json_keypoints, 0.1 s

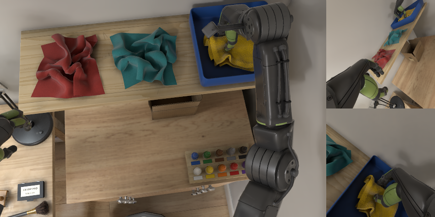R 640 -400 400, -5 0 -100, 100 -8 -5, 15, tips 15 24 125, 24 54 126, 7 55 127, -10 40 62, -21 39 56. L 475 123 447, 22 -3 -98, -80 57 -19, 37, tips 15 -21 124, 23 -72 125, 7 -73 125, -10 -40 66, -22 -39 60. Base. Camera 277 -144 1044, 31 -8 -95, -22 -98 1
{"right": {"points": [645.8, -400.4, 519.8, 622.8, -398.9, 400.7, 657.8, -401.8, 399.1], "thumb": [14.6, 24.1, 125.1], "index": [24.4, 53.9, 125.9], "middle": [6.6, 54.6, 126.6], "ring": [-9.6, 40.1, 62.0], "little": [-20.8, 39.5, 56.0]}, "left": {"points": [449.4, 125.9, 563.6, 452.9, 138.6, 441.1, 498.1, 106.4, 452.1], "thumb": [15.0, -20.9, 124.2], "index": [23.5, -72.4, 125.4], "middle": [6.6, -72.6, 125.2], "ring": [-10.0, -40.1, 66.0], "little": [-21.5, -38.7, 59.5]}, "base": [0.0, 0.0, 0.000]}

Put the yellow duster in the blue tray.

{"right": {"points": [646.0, -399.8, 521.5, 631.1, -399.1, 402.0, 651.7, -400.8, 401.2], "thumb": [15.8, 43.0, 120.4], "index": [22.4, 46.1, 123.0], "middle": [6.0, 46.3, 123.0], "ring": [-9.7, 40.1, 59.0], "little": [-20.3, 40.2, 54.4]}, "left": {"points": [449.6, 125.8, 563.5, 453.1, 138.5, 440.9, 498.4, 106.3, 451.9], "thumb": [15.0, -21.0, 124.2], "index": [23.6, -72.9, 125.6], "middle": [6.6, -72.5, 125.2], "ring": [-10.0, -40.1, 66.3], "little": [-21.0, -38.9, 59.2]}}
